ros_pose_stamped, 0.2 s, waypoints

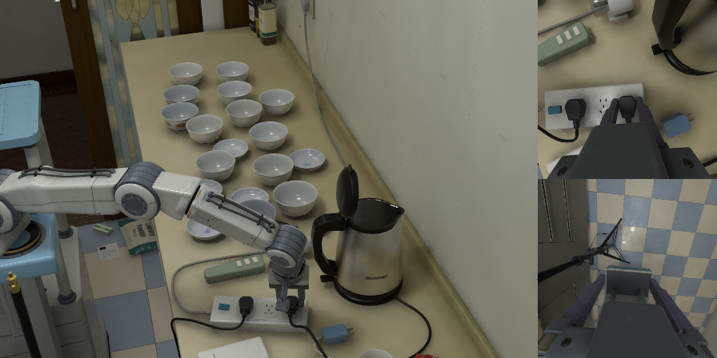R 607 51 178, 0 0 -100, 0 -100 0, 80. L 483 742 53, -34 11 -93, 32 95 0, 31. Camera 1640 454 1199, -80 17 -57, 24 97 -4
right_pose: {position: {x: 0.6072, y: 0.0511, z: 0.1778}, orientation: {x: 1.000, y: 0.000, z: 0.000, w: 0.000}}
right_gripper: {position: 0.0800}
left_pose: {position: {x: 0.4828, y: 0.7424, z: 0.0532}, orientation: {x: -0.158, y: -0.971, z: -0.028, w: 0.180}}
left_gripper: {position: 0.0313}

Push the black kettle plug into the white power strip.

right_pose: {position: {x: 0.6071, y: 0.0512, z: 0.1780}, orientation: {x: 1.000, y: 0.000, z: 0.000, w: 0.000}}
left_pose: {position: {x: 0.4820, y: 0.7431, z: 0.0453}, orientation: {x: -0.151, y: -0.972, z: -0.027, w: 0.180}}
left_gripper: {position: 0.0213}
